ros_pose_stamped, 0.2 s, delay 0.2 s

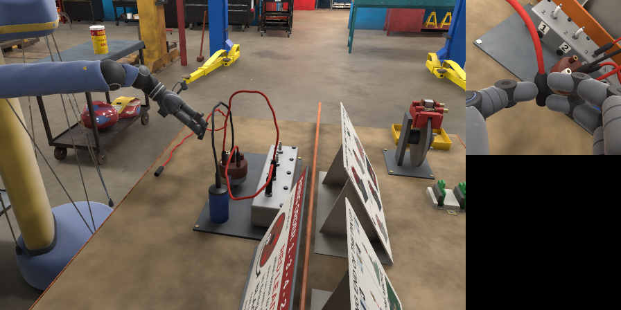R 534 -724 166, 63 -39 -67, -13 -91 40, 10, tips 0 -18 159, 15 13 159, -15 14 160. Base. Camera 172 -1796 686, 35 80 -48, 91 -41 -1
pose: {position: {x: 0.5342, y: -0.7245, z: 0.1663}, orientation: {x: 0.914, y: 0.007, z: 0.342, w: 0.216}}
gripper: {position: 0.0095}
thumb: {thumb_x: 0.0000, thumb_y: -0.0183, thumb_z: 0.1590}
index: {index_x: 0.0152, index_y: 0.0133, index_z: 0.1593}
middle: {middle_x: -0.0152, middle_y: 0.0142, middle_z: 0.1603}
base: {forward: 0.0000, left: 0.0000, turn_left: 0.000}

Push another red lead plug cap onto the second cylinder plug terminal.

pose: {position: {x: 0.6191, y: -0.7196, z: 0.1938}, orientation: {x: 0.841, y: -0.166, z: 0.455, w: 0.242}}
gripper: {position: 0.0000}
thumb: {thumb_x: 0.0000, thumb_y: -0.0014, thumb_z: 0.1479}
index: {index_x: 0.0152, index_y: 0.0033, index_z: 0.1541}
middle: {middle_x: -0.0152, middle_y: -0.0009, middle_z: 0.1523}
